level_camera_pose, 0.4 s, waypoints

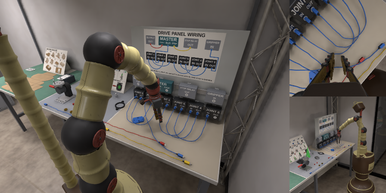R 79 635 734, 19 98 6, 25 1 -97, 24. Base. Camera 736, -1 54 84, 100 3 0
R520659434519598506525501403024 B500500500

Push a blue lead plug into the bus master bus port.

R530660409519598496478500402024
